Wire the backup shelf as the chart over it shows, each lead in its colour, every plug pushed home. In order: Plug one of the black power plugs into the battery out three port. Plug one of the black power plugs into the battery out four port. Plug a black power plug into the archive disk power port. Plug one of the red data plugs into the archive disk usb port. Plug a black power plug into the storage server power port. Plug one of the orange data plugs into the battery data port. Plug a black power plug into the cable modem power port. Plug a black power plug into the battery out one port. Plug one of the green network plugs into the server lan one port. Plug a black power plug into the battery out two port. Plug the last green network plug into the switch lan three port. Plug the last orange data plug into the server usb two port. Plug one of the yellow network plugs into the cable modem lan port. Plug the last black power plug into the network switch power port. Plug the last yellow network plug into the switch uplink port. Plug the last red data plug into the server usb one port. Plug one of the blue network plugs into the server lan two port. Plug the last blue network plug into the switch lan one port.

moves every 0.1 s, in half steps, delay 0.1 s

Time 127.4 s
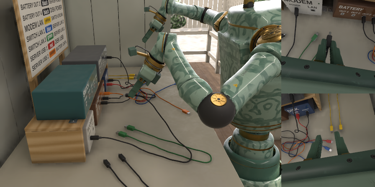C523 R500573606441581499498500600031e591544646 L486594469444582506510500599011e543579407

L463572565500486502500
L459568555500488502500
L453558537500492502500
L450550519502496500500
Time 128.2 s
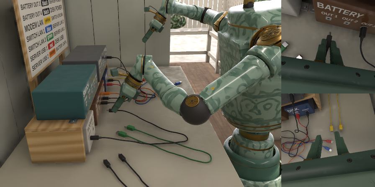C523 R500573606441581499498500600031e591544646 L468615484443582499499501600011e538587425

hold
hold
hold
hold
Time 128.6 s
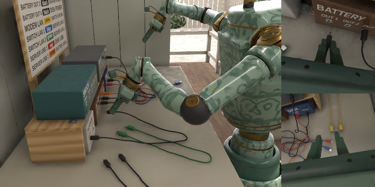C523 R500573606441581499498501600031e591544646 L467616484443582499499500600011e538587425

L490500492500500498500
L478500486500500494500
L476498488
L480498494
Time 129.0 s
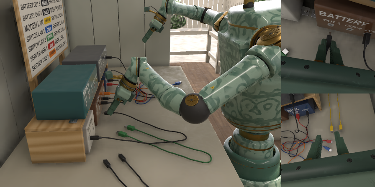C523 R500573606441581499498501600031e591544646 L464616482445584499499500600011e537585426

L484498498500500500500
L484498500
L484498500
L486498498
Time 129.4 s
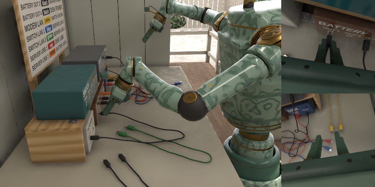C523 R500573606441581499498501600031e591544646 L461616482446584499499501600011e536584427

hold
L490504498
hold
hold
L486502498
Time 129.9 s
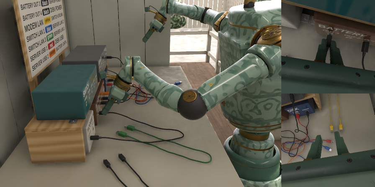C523 R500573606441581499498501600031e591544646 L460615482446584499499500600011e536584427

L480500498
L478500498
L480502500
hold
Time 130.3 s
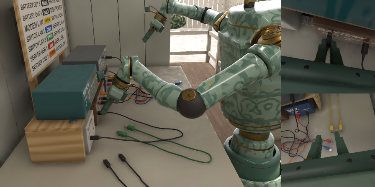C523 R500573606441581499498501600031e591544646 L459615482447585499499501600011e535583429

hold
R494502500500500500500
R496502500
L484500498
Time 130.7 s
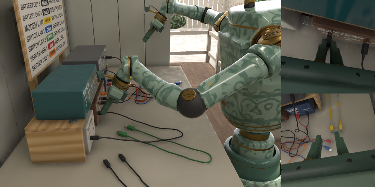C523 R500572605441581499498500600031e591544646 L459615482447585499499501600011e535583429

L492500498
L500500500500500504512
L502500500
hold
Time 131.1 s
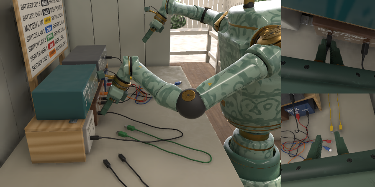C523 R500573606441581499498501600031e591544646 L459615482446584499499501600023e535584428

hold
L504496500
L518482500
L540466499502502502500
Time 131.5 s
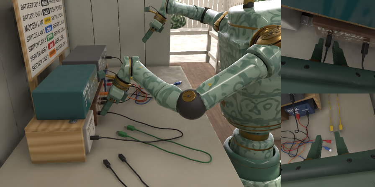C523 R500573606441581499498501600031e591544646 L459615482445584499499501600023e535584427

L566464491502508506500
L584472479502520508505e535508425
L579482459502538506500
L563492443500556502503
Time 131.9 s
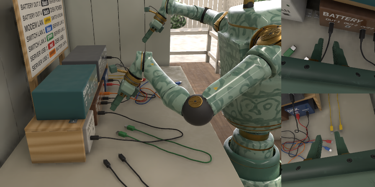C523 R500573606441581498498501600031e591544646 L475608477442581509514499599028e543585412

L551496435500562500500
L545502439500560500500
L533518459500542500500
L518532478500522500500
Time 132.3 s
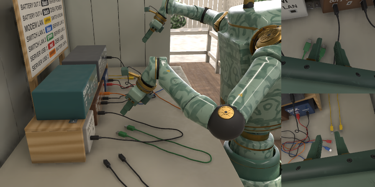C523 R500573606441581498498501600031e591544646 L484609466448581529549500587031e556582394

L506526492
L502510498
hold
hold
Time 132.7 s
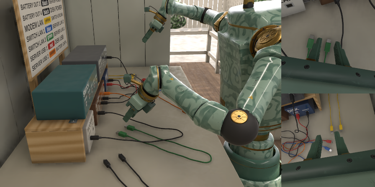C523 R500573606441581499498501600031e591544646 L485613465450581532554500584031e558583393

L510518498500502498500
L516538498498502496500
L516544498
L510538500
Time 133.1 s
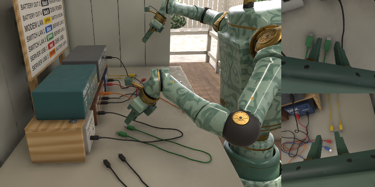C523 R500573606441581499498500600031e591544646 L487618465452582531554500584031e560586393

L506528498
L502518498
L502512498
L502510500
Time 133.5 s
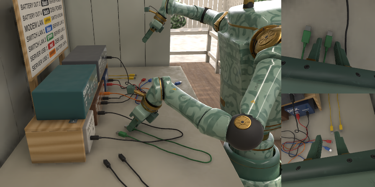C523 R500573606441581499498500600031e591544646 L488623465452582531554500584031e562587393

hold
hold
hold
L500506500500500498469
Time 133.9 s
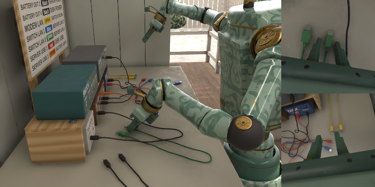C523 R500573606441581499498501600031e591544646 L488624465452582532554500584031e562588393

hold
L502506502
hold
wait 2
L500480500
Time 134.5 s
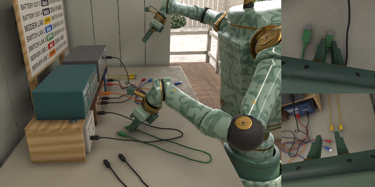C523 R500573606441581499498500600031e591544646 L488624464452582531554500584015e562587393

L500452502
L494426518500496500500
L491422540500488500500
L485432564500482500500
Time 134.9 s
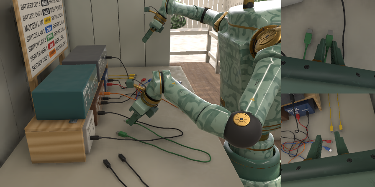C523 R500573606441581499498500600031e591544646 L488613467451582530552500585015e556583395

L481446580500478500500
L479452588500474500500
L479452588500474500500
L481452588500474500500
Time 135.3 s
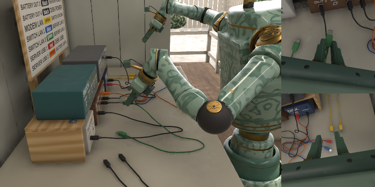C523 R500573606441581499498500600031e591544646 L484602483447582522537499593015e540580412

L481454586500474500500
L481454586500474500500
L481454586500476500500
L483452588500476500500
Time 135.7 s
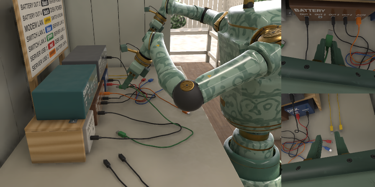C523 R500573606441581499498500600031e591544646 L479592501445583511519500598015e529572433

L481454586500476502500
L475462576500478502500
L469476560500482502500
L463494533502490500500
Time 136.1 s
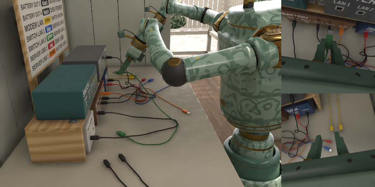C523 R500573606441581499498500600031e591544646 L474584518443582501502501600015e525562454

L464506511502496500500
L476508500
hold
L500502498
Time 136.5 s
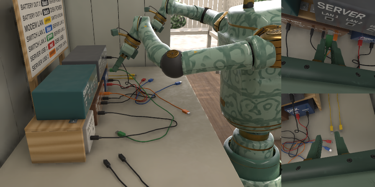C523 R500573606441581499498500600031e591544646 L468584521443582499499500600015e525561457

hold
hold
hold
L490498492
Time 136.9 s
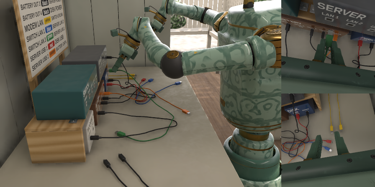C523 R500573606441581499498501600031e591544646 L468585521443582500499500600015e525562457

L480498486
L476498488
L480498494
L484498498500500502500
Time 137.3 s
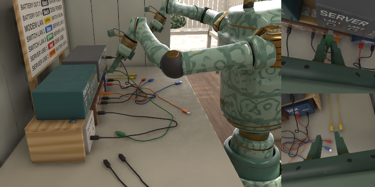C523 R500573606441581499498500600031e591544646 L464585519444583499499500600015e525561457

L486498500
L486498498
L486498500
hold
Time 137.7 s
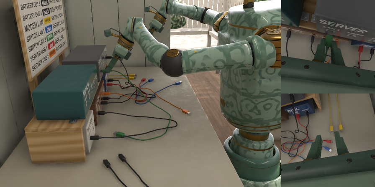C523 R500573606441581499498501600031e591544646 L461584519443582499499500600015e525560458

hold
hold
hold
L486500498
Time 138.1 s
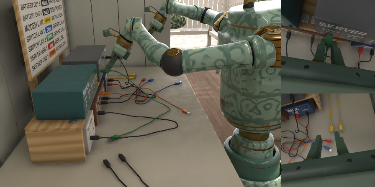C523 R500573606441581499498500600031e591544646 L460584519443582499499500600015e525560458

L478500500
L476500500
L480500500
hold
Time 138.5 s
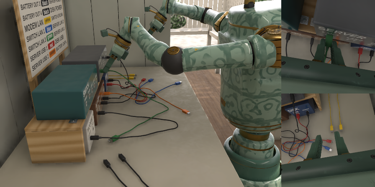C523 R501572605441581499498500600031e591544646 L459584519444583499499500600015e526559460

hold
hold
L492498500
L500498500502500504512
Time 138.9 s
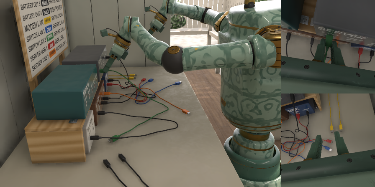C523 R500573606441581499498500600031e591544646 L459584519444583499498500600016e525559460

L502498500
hold
hold
L504496500
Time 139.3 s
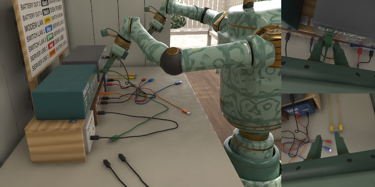C523 R500573606441581499498501600031e591544646 L459584519443582500499499600027e525559459

L518482500
L538468499
L562468489500504504500
L574480473500508504500
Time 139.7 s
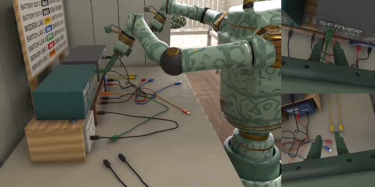C523 R500573606441581498498501600031e591544646 L466579518442581501500499600027e525560455

L557500441500518502500
L529518414500526500500
L514528400500528500500
L510532396498530498500
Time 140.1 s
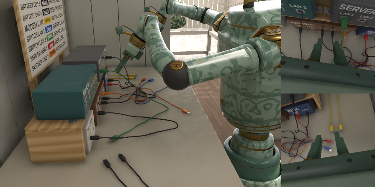C523 R500573606441581498498501600031e591544646 L474582503441580510516499599027e527568434

L508530398498530498500
L508530398500530500500
L508530396500530500500
L508530396500530500500e565532411
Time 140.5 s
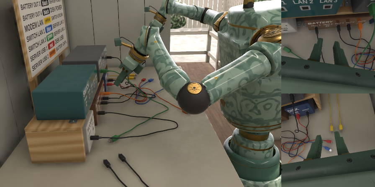C523 R500573606441581498498501600031e591544646 L476589479446581524540500592027e538575412

L508530398500530500500
L510530400500530500500
L510528398500530500500
L510528398500530500500
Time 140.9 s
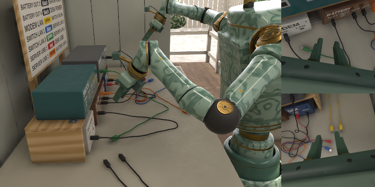C523 R500573606441581498498501600031e591544646 L477595460452581534557499582027e552579395

L510530398500532500500
L510530400498532500500
L510528398498530500500e545498469
L512528398500530500500e536500477
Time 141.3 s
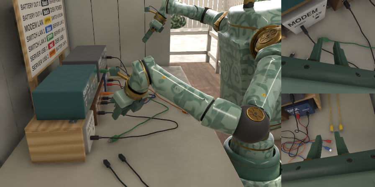C523 R500573606441581498498501600031e591544646 L479601439461581544574499567027e564578386

L512532400500530500500
L509536408500528500500
L507542438498518500500
L504542472498508500500
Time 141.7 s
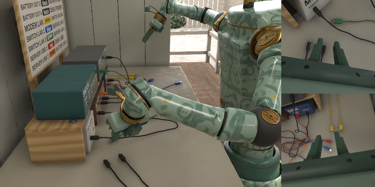C523 R500573605441581499498501600031e591544646 L481610420470581551586499552027e568579384

L502528494
hold
hold
hold
hold
